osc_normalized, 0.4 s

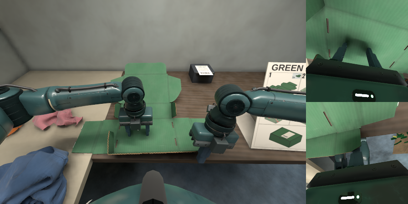R 293 -149 46, -21 15 -97, 1 -99 -16, 0. L 409 57 15, 1 0 -100, 4 -100 0, 59. Base. Head 0 42. Camera 111 0 443, 74 0 -67, 0 -100 0

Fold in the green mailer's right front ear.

[0.226, 0.128, 0.057, 0.221, -0.125, -0.040, 1.00, 0.000, 0.000, 0.000, 0.000, 0.000, 0.000, -0.07, 0.000, 0.000, 0.000, 0.000, 0.000]
